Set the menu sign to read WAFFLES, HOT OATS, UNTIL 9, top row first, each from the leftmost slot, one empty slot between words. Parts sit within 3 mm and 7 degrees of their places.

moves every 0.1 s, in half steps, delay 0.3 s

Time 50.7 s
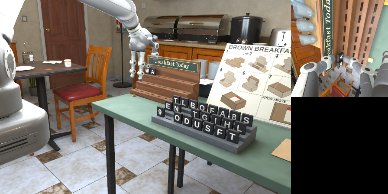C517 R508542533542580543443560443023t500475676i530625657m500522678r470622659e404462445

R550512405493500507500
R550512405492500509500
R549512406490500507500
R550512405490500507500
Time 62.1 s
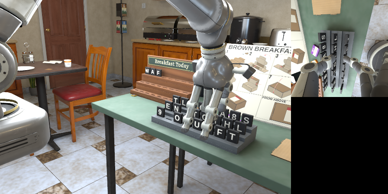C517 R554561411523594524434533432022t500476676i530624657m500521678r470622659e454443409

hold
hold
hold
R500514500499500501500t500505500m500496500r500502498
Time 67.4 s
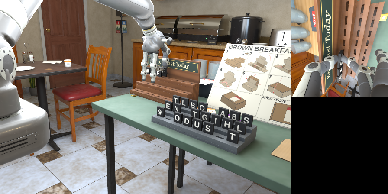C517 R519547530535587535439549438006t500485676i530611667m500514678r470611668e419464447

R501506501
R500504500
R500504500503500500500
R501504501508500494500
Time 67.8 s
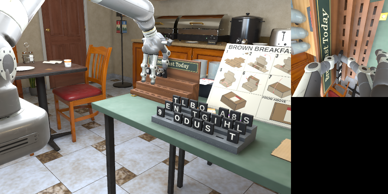C517 R519549530535587534438549439006t500485676i530611667m500514678r470611668e419465448

R503504503511500488500
R501504501508500491500
hold
hold
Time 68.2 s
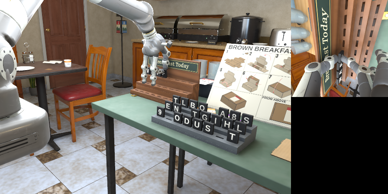C517 R520550530536586537439552440006t500485676i530611667m500514678r470611668e419465447

hold
R499500499501502499500t500494501i500513490m500507502r500514489
R500500500504502496500t500489501m500513502
R500500500505500494500
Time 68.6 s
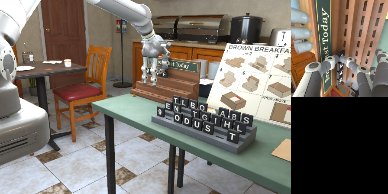C517 R520550531540583540441556442000t500487675i530611667m500509676r470611668e417464447

R500500500505500494500t500493500i500505496
R499496499t500495500m500503500
R497490497501500499500t500495501
R494480492t500495501
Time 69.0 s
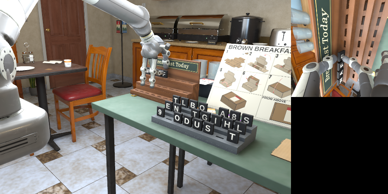C517 R520550531542581541442559444015t500481676i530622659m500519678r470623658e416463446

R492472485t500496501
R493472469499500501500t500499500
R500478450497500503500
R509488435495500506500t500501500
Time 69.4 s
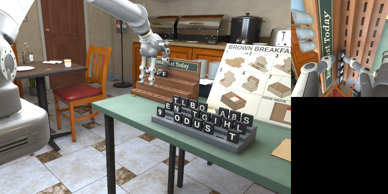C517 R519547529544579543443561445023t500476676i530624657m500522678r470624657e414461444

R517498423493498507500
R522508414492498509500
R525514406489500512500
R526516404486500512500
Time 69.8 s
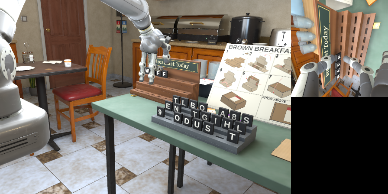C517 R520543517541582541442558443023t500475676i530624657m500522678r470624657e414454438

R526518404486500512500
R528518403488500513500
R529518401489498512500
R529520404488498510500
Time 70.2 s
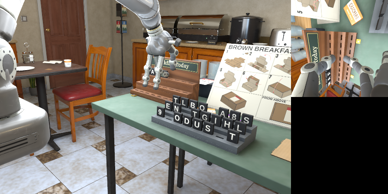C517 R525546496535587534438549438023t500476676i530624657m500522678r470624657e420447431

R526520407488500510500
R525522411492500509500
R523524420495500506500
R515522443
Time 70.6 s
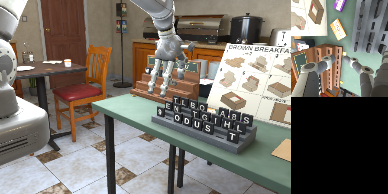C517 R531551474527593527435538434023t500476676i530624657m500522678r470624657e428444426

R507520469
R504514487
R501510496499500501500
hold
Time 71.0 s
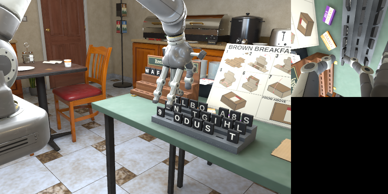C517 R535556459523594524434533433023t500476676i530624657m500522678r470624657e434443423

hold
hold
hold
R500514500t500505500m500495500
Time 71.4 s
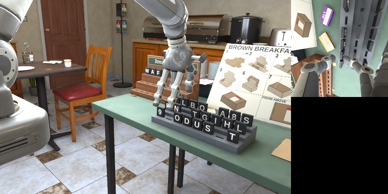C517 R535558458523595523434533432023t500476676i530624657m500522678r470624657e436444423

R500528500t500506500m500494500
R500526500
R500516500t500506500m500494500
R500508500t500506500m500494500
Rt500506500m500494500
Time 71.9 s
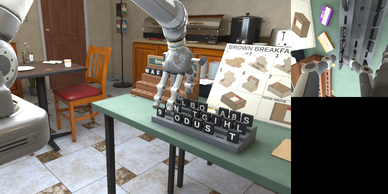C517 R535561458523595523434532432017t500479676i530624657m500519678r470624657e437445424

Rt500501499m500498499
Rt500503498i500496503m500495497r500496503
Ri500493506r500494505
Rt500505499i500493506m500493498r500493506
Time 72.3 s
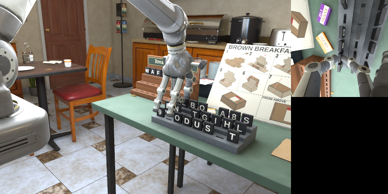C517 R535563458523595523434533433007t500484677i530624657m500514679r470624657e437446425

Ri500493505r500493506
R500492500i500493505r500493505
R500484500
R500468500i500496503
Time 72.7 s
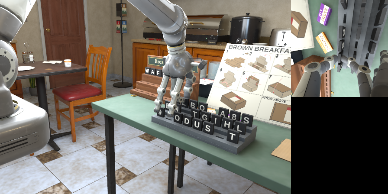C517 R535563458523595523434532432006t500484676i530620661m500514678r470620661e437446425

R499454501r500498501
R497440509
R494432521
R489438547501500499500
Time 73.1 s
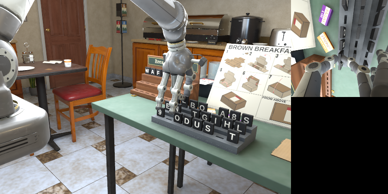C517 R535559458523595523434533433006t500485676i530612667m500514679r470612667e436444424

R483450571504500496500
R479466587505500494500
R479480593505502494500
R478488594505502494500
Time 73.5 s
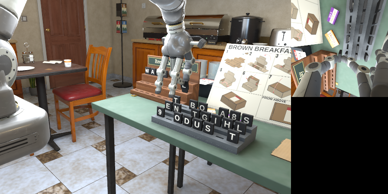C517 R534545464523594524434534433005t500485676i530611668m500513679r470611667e430441422

R477492596507500493500
R477492596508500491500
R477494596507500493500
R482500595507500493500
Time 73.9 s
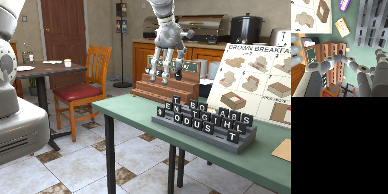C517 R529540484528592527435539435005t500485676i530611668m500513679r470611667e424444427

R488510595508500494500
R496522584
R505532571504500496500
R512532546
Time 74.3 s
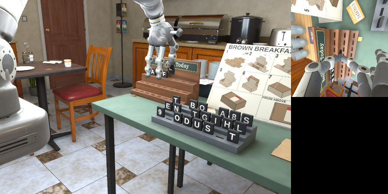C517 R525539506533589532437545437005t500485676i530611668m500513679r470611667e420451435

R512526522
R509514505
R504506501
hold
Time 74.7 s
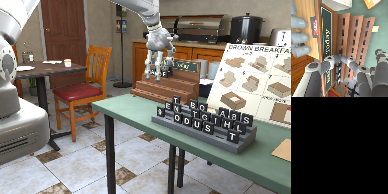C517 R525545522535588533438548438005t500485676i530611668m500513679r470611667e422461444

hold
hold
R499506499497500503500
R497512497495498506500
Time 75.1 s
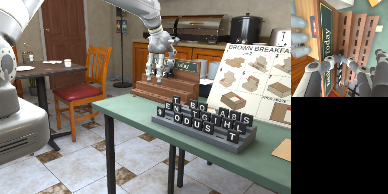C517 R526547523535587534438549438005t500485676i530611668m500513679r470611667e423462445

R499512499496498504500
R500508500
R501506501
R503504503
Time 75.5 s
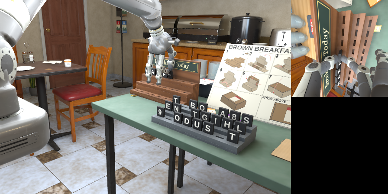C517 R526548522533589533438546437005t500485676i530611668m500513679r470611667e424463446

R504502504510500493500
R506504505518500484500
R503504503512500487500
hold
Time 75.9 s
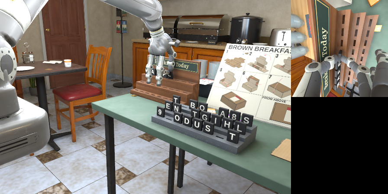C517 R526550523533588533438547437005t500485676i530611668m500513679r470611667e425464446

R501500499501500499500
Rt500503499m500497499
hold
hold
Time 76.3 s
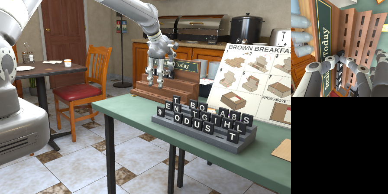C517 R527550524539583539442556441000t500487676i530611668m500509677r470611667e422461444

hold
R500500500
R500500500
R500500500503500497500t500498500i500505497m500503500r500504497
R501500499505500494500t500492500i500511492m500509501r500510493
R500502500505500494500t500489500i500513490m500513501r500513490
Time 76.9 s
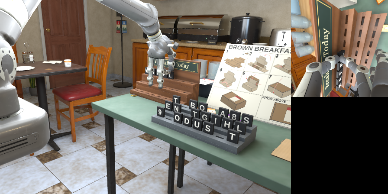C517 R527550524539583540442556441000t500488676i530611668m500508677r470611667e422461444

R499502499504500496500t500490500
R496496499503500497500
R493488493
R490478488t500497501r500501499
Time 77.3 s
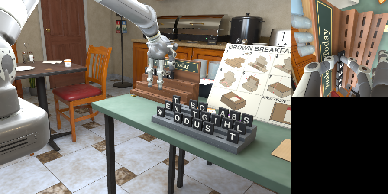C517 R527550524542580542444560443009t500483676i530620661m500515678r470619662e421459443

R485474478t500499500
R483476460497500503500
R484482444496500504500
R489492427493500507500
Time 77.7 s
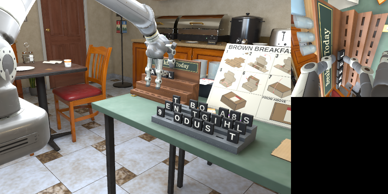C517 R525548522543579543444561444022t500476676i530624658m500522678r470624657e420456441

R490504414490500510500
R495516405488500513500
R498522400486500515500
R501526397485500513500
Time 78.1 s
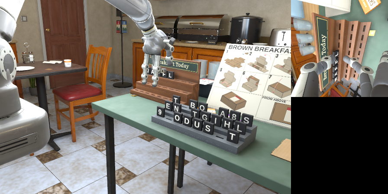C517 R522544510541582541443558442022t500476676i530624657m500522678r470624657e417449433

R501528397485500513500
R501528397486500515500
R502528398488500513500
R502530404488500510500
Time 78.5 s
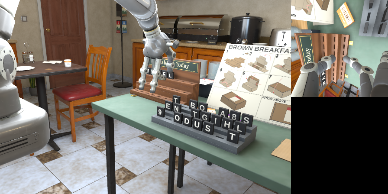C517 R521548491534588535439548438022t500476676i530624657m500522678r470624657e419442425

R500532418490500507500
R498530443
R500524467
R499516486
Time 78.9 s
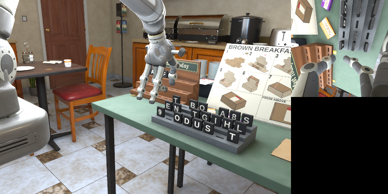C517 R521555465525594525435535433022t500476676i530624657m500522678r470624657e424439420

R500508497499500501500
R500502500
hold
hold
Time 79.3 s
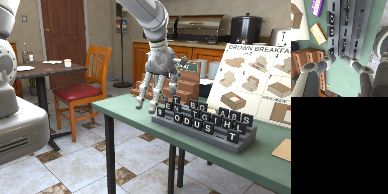C517 R521560457523594524434533432022t500476676i530624657m500522678r470624657e427438418

R500514500t500501500m500498500
R500528500t500504500m500495500
R500528500m500495500
R500518500t500504500m500495500
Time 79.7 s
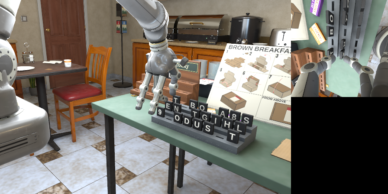C517 R520561457523595523434533432022t500476676i530624657m500522678r470624657e427439418

Rt500504500m500495500
Rt500504500m500495500
Rt500504500m500495500
Rt500504501m500494500
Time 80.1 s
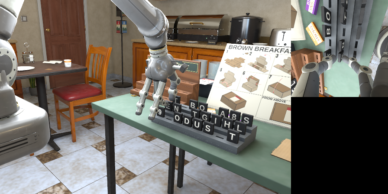C517 R521566457523595523434532432014t500479676i530624657m500517678r470624657e429441421

Rt500501500m500497499
Rt500502499i500498502m500495498r500496504
Ri500495504r500494505
R500494500t500505498i500494505m500493497r500493506
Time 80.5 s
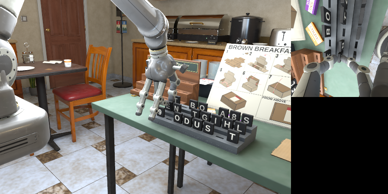C517 R521566457523595523434533432007t500483676i530624657m500513679r470624657e429441421

R500482500i500495504r500492506
R500466500i500495504m500494498r500493505
R501452501i500495504r500493505
R502436513
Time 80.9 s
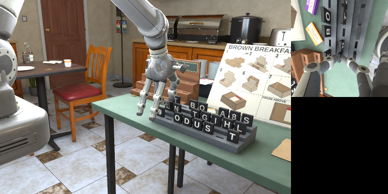C517 R521566457523595523434532432006t500483676i530620661m500512678r470619661e429440420

R504428528501500499500
R508440554503502497500
R511454579504502496500
R513470594507500493500
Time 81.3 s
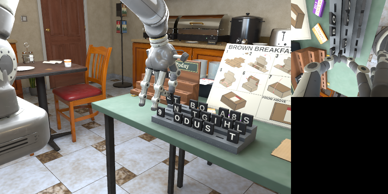C517 R521555458523594524434533432005t500483676i530615665m500512679r470612667e425437417

R511482600508500491500
R513488600508500491500
R515492601508500491500
R516496600511500491500
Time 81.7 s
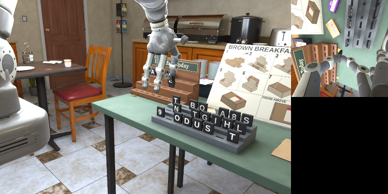C517 R523544474526593526435537434005t500483676i530614666m500512679r470611668e421440421

R519500597511500491500
R524508591507500493500
R526518581505500494500
R526520554
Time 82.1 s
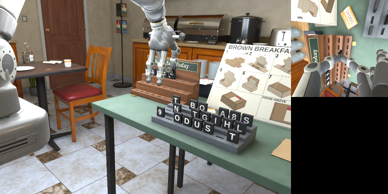C517 R526542494531590531437544436005t500483676i530614666m500512679r470611668e421448431

R521518530
R513512512
R506506505
hold
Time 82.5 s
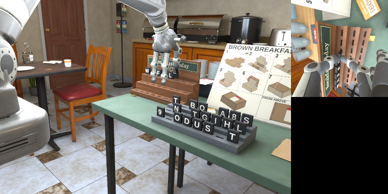C517 R531545514535587534438549438005t500483676i530614666m500512679r470611668e425458441

hold
hold
R499506499499500501500
R497514497496500504500
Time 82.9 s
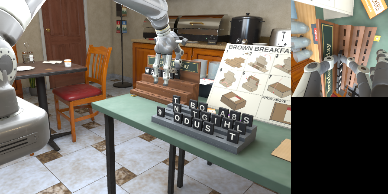C517 R533547516535587535439550439005t500483676i530614666m500512679r470611668e427460443

R499514499
R500508500
R500504500
R501504501501500499500
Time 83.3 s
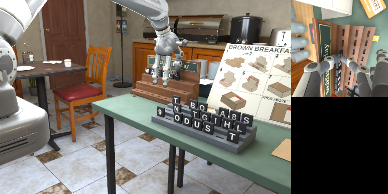C517 R533549516534588533438548438005t500483676i530614666m500512679r470611668e428461443

R503504503510500493500
R503504503515500487500
R501502501510500490500
hold
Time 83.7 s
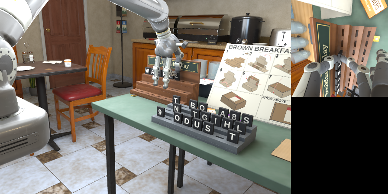C517 R533550516534588534438548438005t500483676i530614666m500512679r470611668e428461444

Rt500503499
Rm500498499
Rt500496501i500510491m500509501r500513490
R501502499501500499500t500490501m500514501
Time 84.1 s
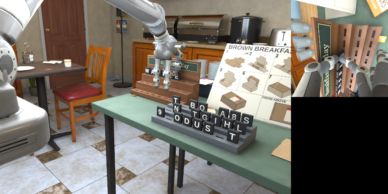C517 R534550517540583540441556441000t500486675i530614666m500508677r470611668e427459442

R503502500504500496500i500510492r500512491
R501500501505500494500
R500500500505500494500
R499496499t500496501
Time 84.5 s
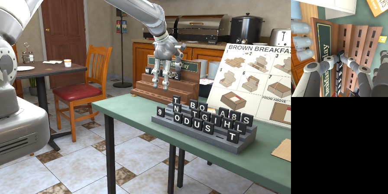C517 R534550516540582540442557442007t500483675i530620661m500513678r470619661e427458441

R496490496t500495501
R491480489
R487474479
R485474464t500499500
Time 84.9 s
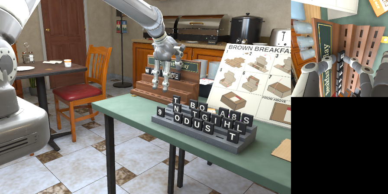C517 R534550516543579543444561444020t500478675i530625657m500521678r470625657e426456440

R491478445499500501500t500501500
R499486428496500504500
R505498415495500506500
R514510406493500507500
